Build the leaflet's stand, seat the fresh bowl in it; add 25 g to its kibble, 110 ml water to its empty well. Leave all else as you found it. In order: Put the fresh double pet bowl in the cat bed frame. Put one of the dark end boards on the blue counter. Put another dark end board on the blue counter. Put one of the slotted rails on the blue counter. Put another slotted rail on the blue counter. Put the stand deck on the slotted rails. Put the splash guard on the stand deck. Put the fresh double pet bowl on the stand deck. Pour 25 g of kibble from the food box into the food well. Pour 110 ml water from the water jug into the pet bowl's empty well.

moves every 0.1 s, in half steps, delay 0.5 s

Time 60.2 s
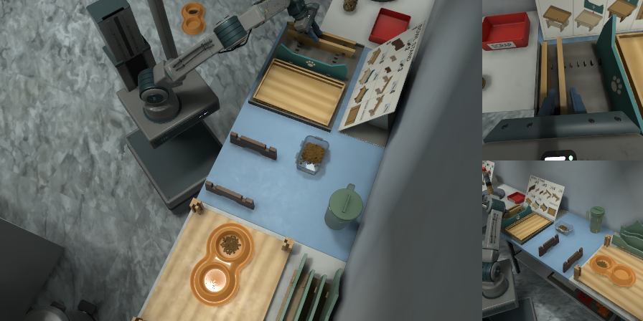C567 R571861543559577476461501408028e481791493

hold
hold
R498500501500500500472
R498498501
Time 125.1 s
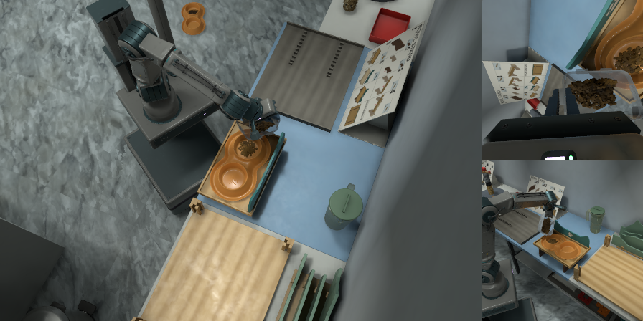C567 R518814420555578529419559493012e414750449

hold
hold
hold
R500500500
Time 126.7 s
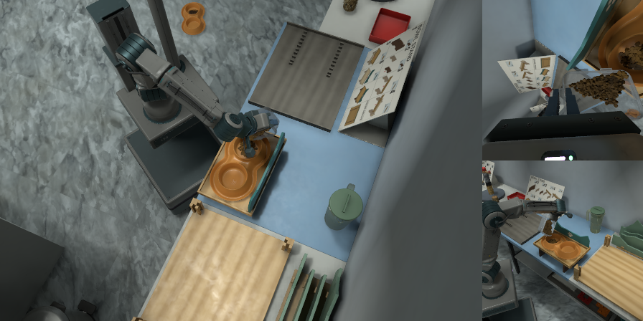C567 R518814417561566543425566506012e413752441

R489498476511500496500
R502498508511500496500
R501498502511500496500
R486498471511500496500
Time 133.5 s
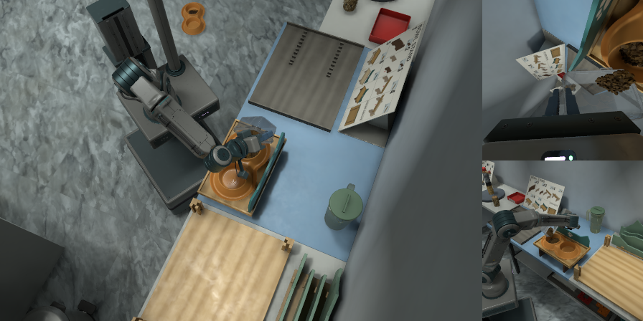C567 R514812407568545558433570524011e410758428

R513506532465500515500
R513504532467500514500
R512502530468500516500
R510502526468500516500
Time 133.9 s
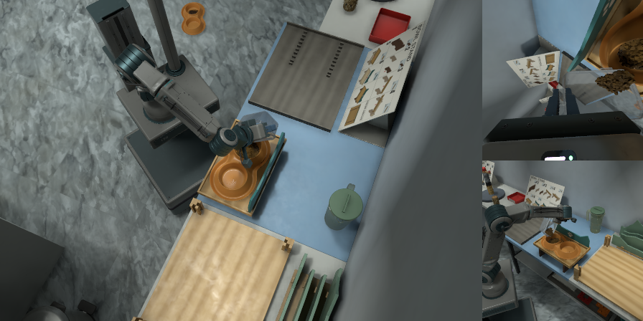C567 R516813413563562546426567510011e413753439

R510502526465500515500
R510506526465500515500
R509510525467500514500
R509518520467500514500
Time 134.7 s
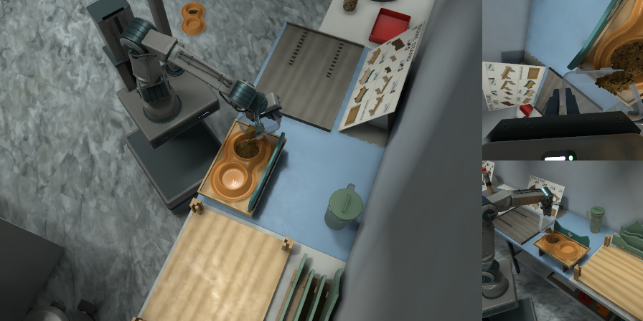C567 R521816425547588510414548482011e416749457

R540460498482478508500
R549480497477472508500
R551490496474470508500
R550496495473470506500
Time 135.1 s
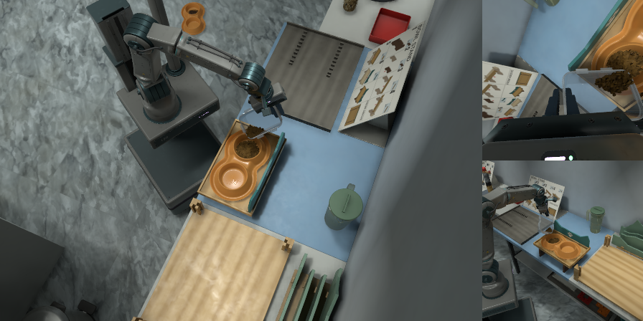C567 R524815428540592494411537472011e418749458

R551500496472470504500
R551504496474470503500
R551508496473470501500
R551514496473470501500
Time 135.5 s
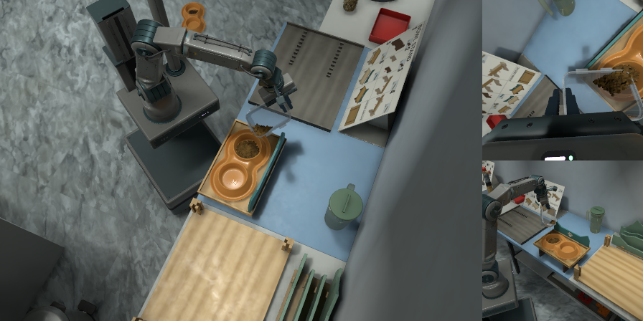C567 R532808427536593488415527454011e426751452

R551520496472470500500
R553528495473470497500
R553538495474470494500
R549556497475472493500
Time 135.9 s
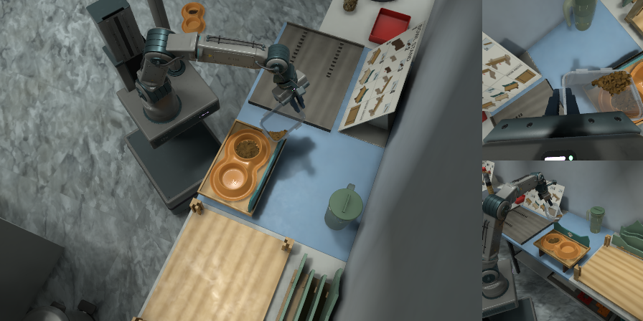C567 R542808426536591479426514434011e434755449

R547574498475472493500
R540588498480476493500
R531598498485482495500
R521602500491488496500
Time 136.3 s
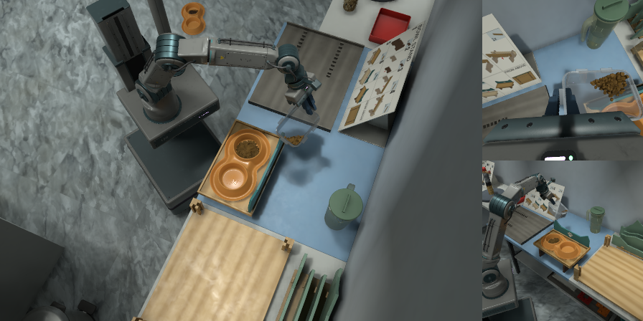C567 R552813425542586471442501419011e440758447

R513606499495494499500
R506606499497498499500
R504604500
R501592502
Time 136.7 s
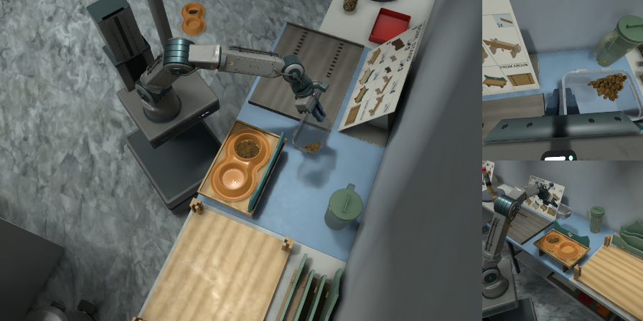C567 R562828425552579467457490410011e446762445

R498576501
R497556499
R499542498
R500530500
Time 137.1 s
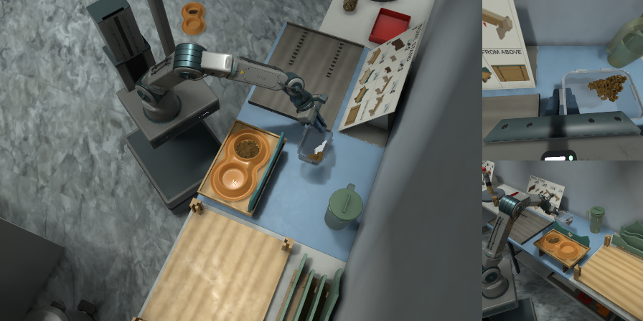C567 R564849425554577466461487409011e454767445

R498522501
R498512501
hold
hold
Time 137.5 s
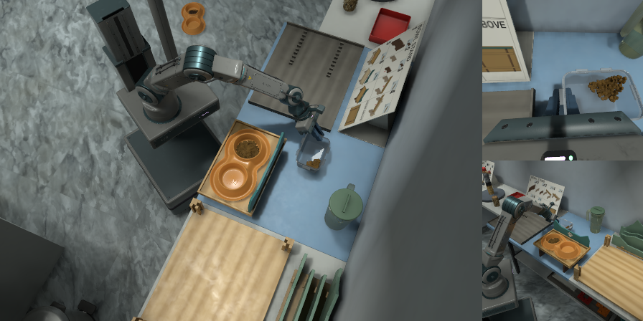C567 R564864425554577466461487409011e459770446

hold
hold
hold
hold
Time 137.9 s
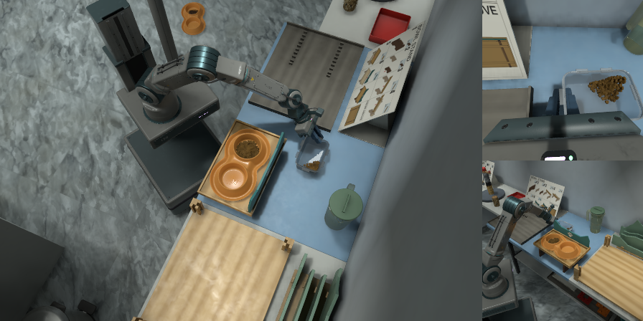C567 R564867425555576466461487409011e461771447

hold
hold
hold
hold
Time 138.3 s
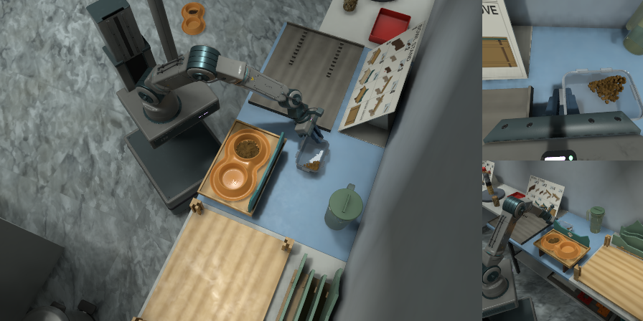C567 R564867425555576466461487409011e461771447

hold
hold
hold
hold
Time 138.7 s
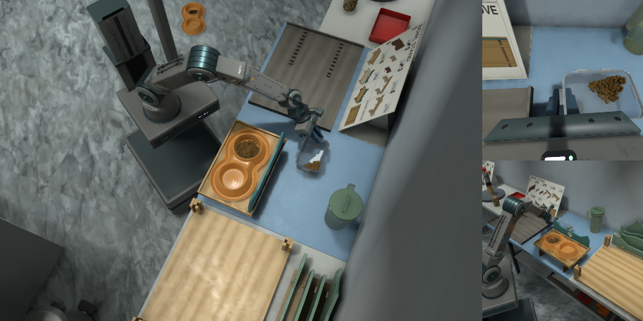C567 R564867425555576466461487409011e461771447

hold
hold
hold
hold
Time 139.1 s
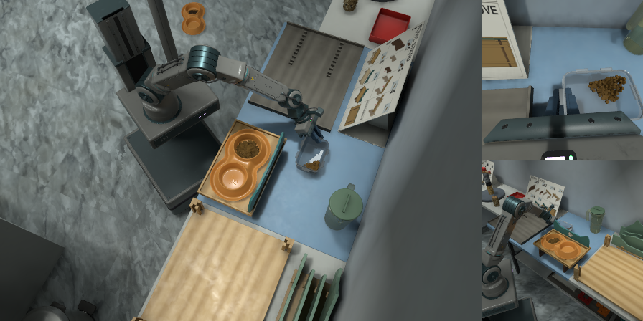C567 R564867425555576466461487409011e461771447

hold
hold
hold
R499506498500498500500
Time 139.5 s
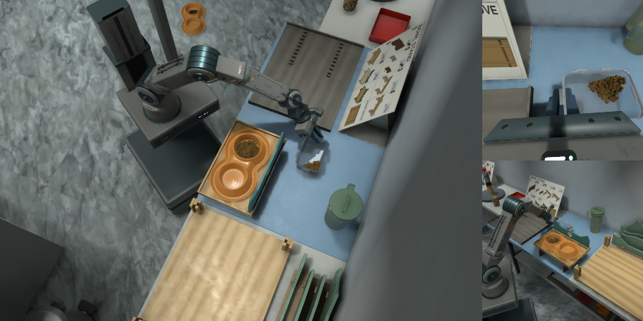C567 R564867425555576466461487409011e461771447

hold
hold
hold
hold
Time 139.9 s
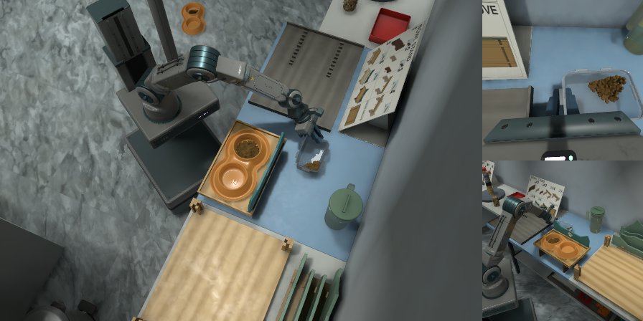C567 R564867425555576466461487409011e461771447

hold
R500506500500502500518
hold
R500504500
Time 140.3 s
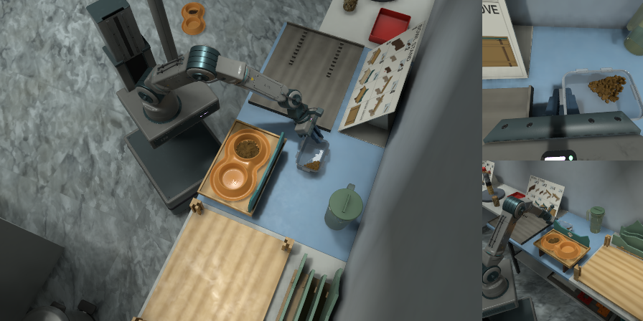C567 R564867425555576466462487409011e461771447

hold
R499496498
R500480500
R500456500
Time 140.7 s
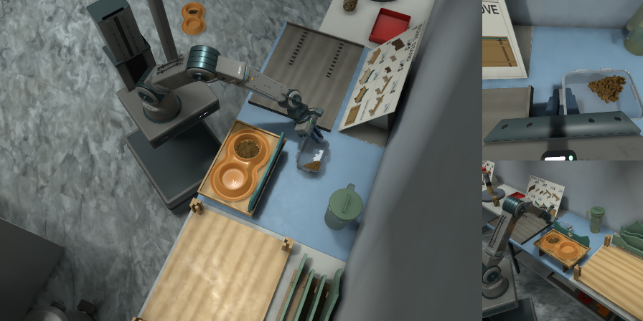C567 R564868425555576466461487409029e461771447

R500434500
R501422497
R504416486
R505414472501500497500
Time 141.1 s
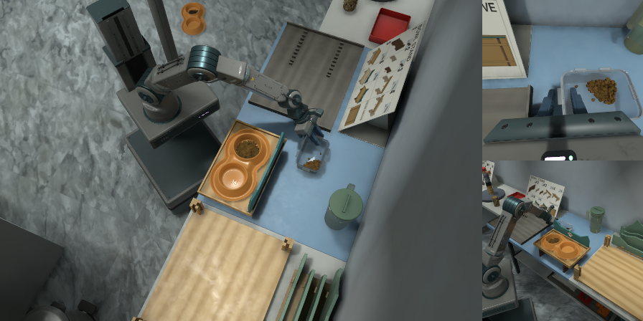C567 R564868425555576466461487409029e460771447

R508426442500500491500
R514440416501500486500
R516462394502500483500
R517480384501500481500
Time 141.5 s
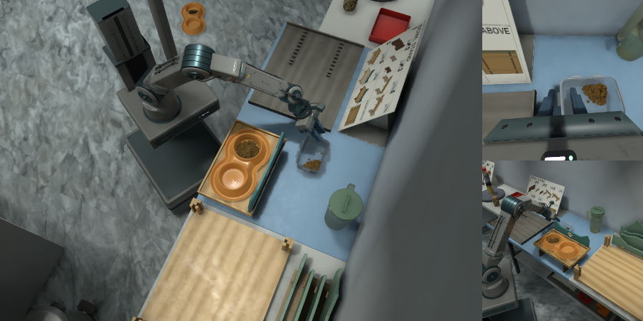C567 R565854425555576466461487409029e454767446

R517494384500498479500
R520500385500498479500
R518502386498500480500
R518500391498500480500
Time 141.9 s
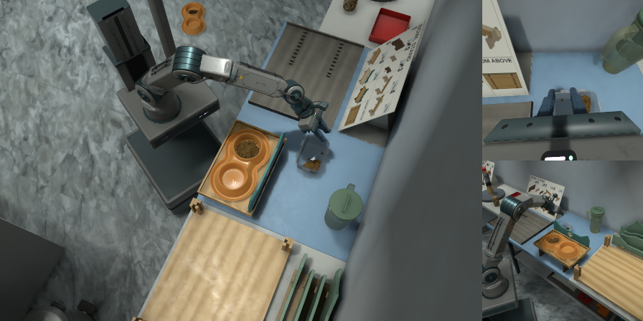C567 R567840412560573466460490409029e450766439

R513498410500500484500
R508496429500500488500
R505494460
hold
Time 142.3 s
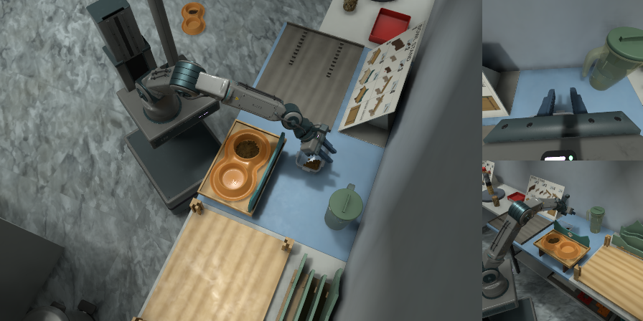C567 R570839389569564467460496409029e449773427

hold
hold
hold
hold
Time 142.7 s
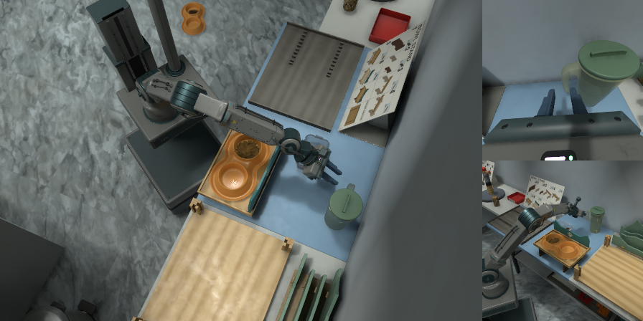C567 R573839371575557466459499409029e449779418

R499500503
hold
hold
hold
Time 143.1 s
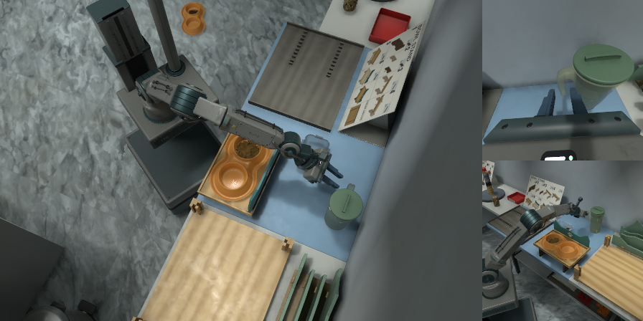C567 R573838371575557466459499409029e449780418

R511512496501498497500
R523522492500496496500
R528530489501496497500
R528524489501498497500
R529522490
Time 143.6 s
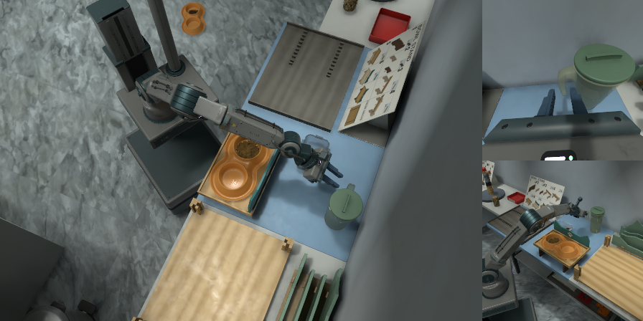C567 R573838372575557466459499409029e449779418

R531522489
R528522489
R524518489
R517510493
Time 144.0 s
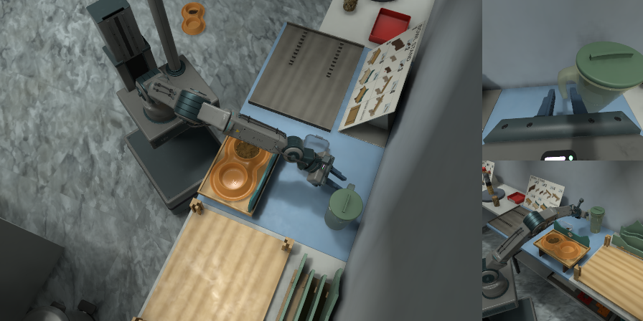C567 R578843370577555468461501408029e452785415

R508502498
hold
hold
hold
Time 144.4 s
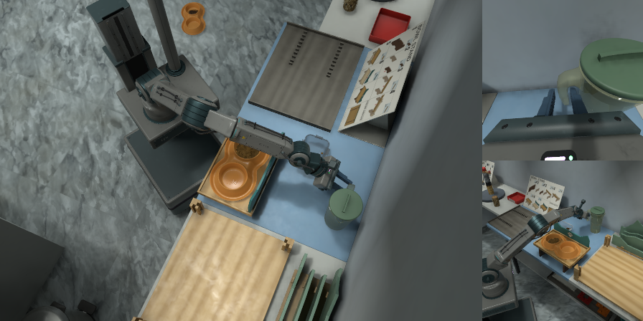C567 R583847367577555468461501408029e457792413

R500500500500500500470
hold
hold
hold
hold
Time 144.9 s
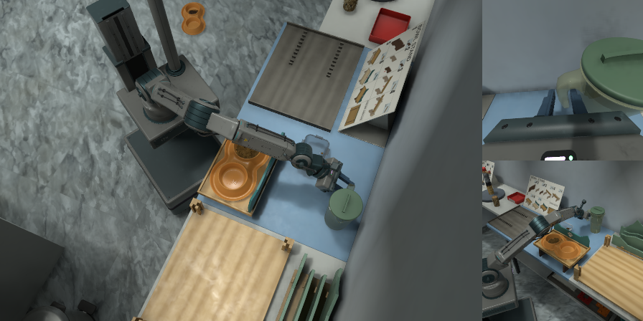C567 R584848367577555468461501408029e458794412

hold
R500476500
R500450500
R499422498
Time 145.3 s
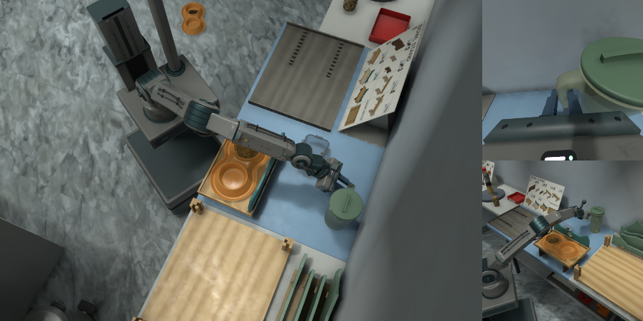C567 R584848367577555468461501408018e458794412

R495408499
R494406501
R490408503
R482408501499506498500
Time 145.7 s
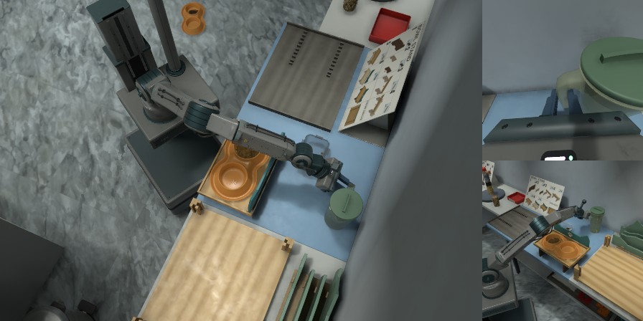C567 R585845367577556469461503408018e457794411

R477408499502514496500
R469414502504522495500
R463426503506526494500
R458444503508528493500
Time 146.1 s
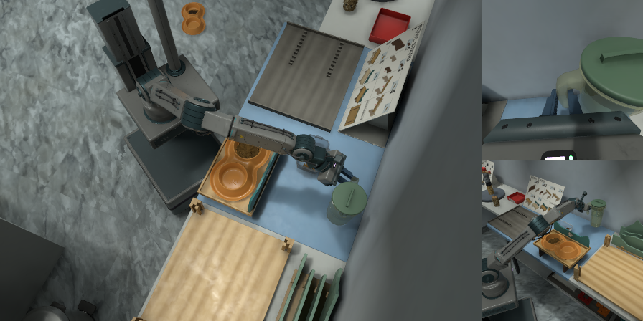C567 R584828368577556469461503408018e454790412

R457458501507530492500
R458470503507530492500
R458474503507530492500
R455480502507528492500
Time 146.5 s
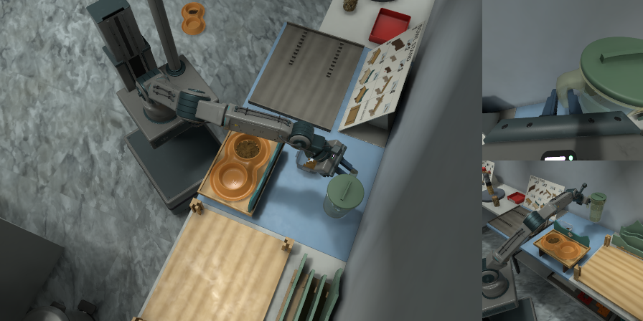C567 R578812368574556462449509414018e451781418

R455486502507528492500
R456490504507530492500
R458490503507530492500
R456492504504530491500
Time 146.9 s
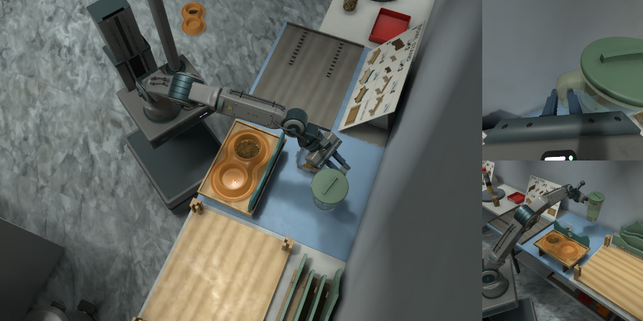C567 R569806368567555450432521430018e447771426

R455494502504530491500
R455496502504530491500
R455496502503530489500
R455496502503530489500
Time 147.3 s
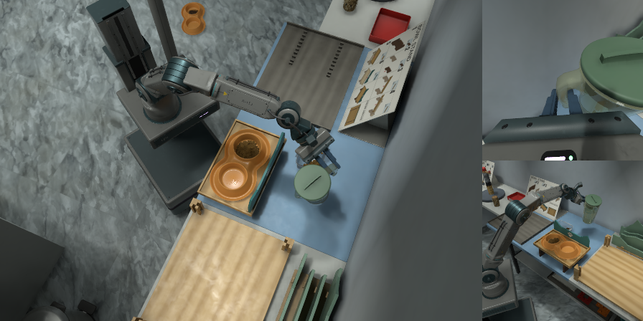C567 R562804369561554442422529445018e444765435

R455496505503530489500
R456498504503530489500
R455500505502530487500
R455500505502530487500
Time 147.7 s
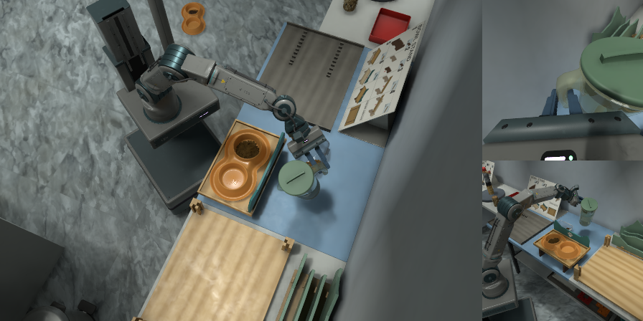C567 R553804369553552433415538463018e442760442

R456498507500530488500
R456498504500530488500
R456498504500528488500
R455498505499528487500
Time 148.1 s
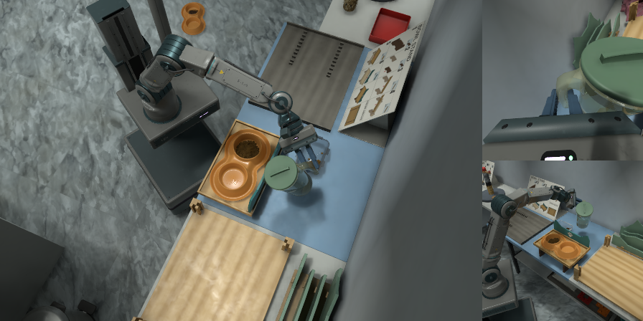C567 R545805370542550424413547482018e440758448

R455498505498528488500
R465500506499522489500
R472500504499512489500
R480500502497506486500
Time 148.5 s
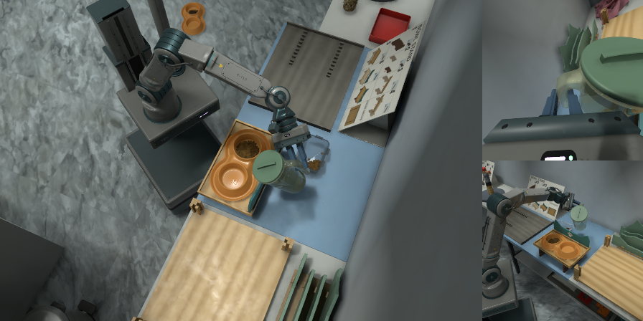C567 R535805370529547417417556503018e439756452

R487500501496502484500
R490500503496500484500
R490500503498500485500
R490498506498500485500
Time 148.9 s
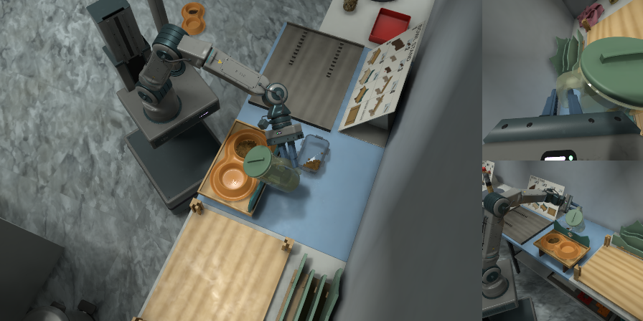C567 R529805371523544413423563512018e437755454

R490500503498500488500
R492500502498500492500
hold
R498496501
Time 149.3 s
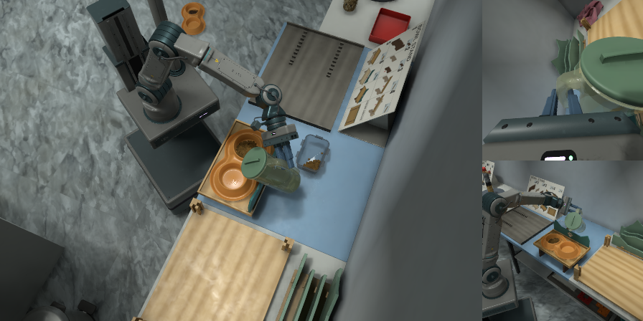C567 R527806371527539412432572511018e434753456

hold
hold
hold
hold
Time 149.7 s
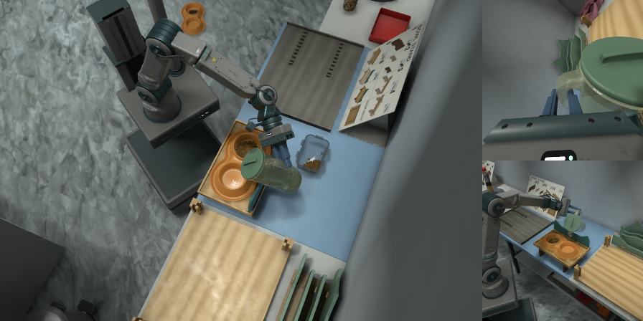C567 R526807372530537412437577511018e433753457

R497494499
R497494499497500499500
hold
hold
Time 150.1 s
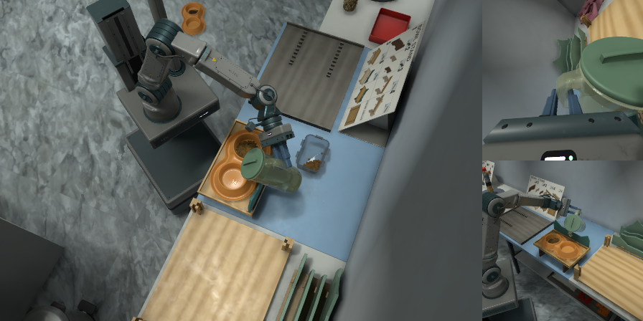C567 R526807372530537412437577511018e433753457

hold
hold
hold
hold
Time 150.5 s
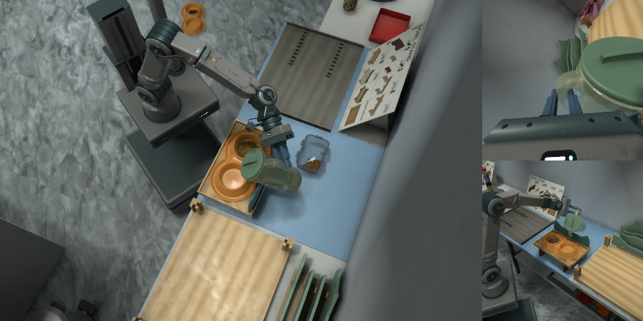C567 R525806371530536412437577510018e433753457

hold
hold
hold
hold
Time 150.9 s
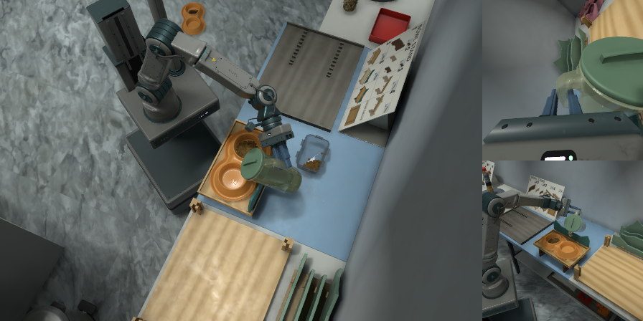C567 R525806371530536412437577510018e433753457

R497498499497502499500
R495502499495502496500
R495502499496502493500
R494498501
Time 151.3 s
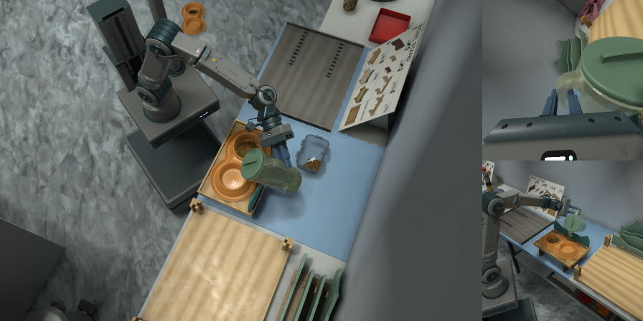C567 R525806371530536412437577510018e433753457

R495494503500500496500
R495494503500500496500
R496494500497500495500
hold
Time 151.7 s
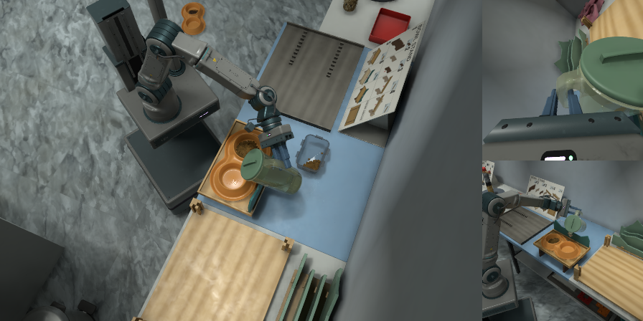C567 R525807371530533411440579509018e433753457

R497496502499500498500
R497498502499500498500
R497496502498500497500
hold
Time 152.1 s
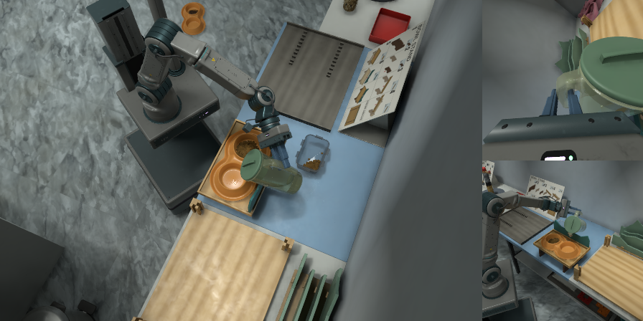C567 R524807371531532411442581509018e432752457

R497496502499500498500
R497496502499500498500
R497496502498500497500
R497494499498500497500
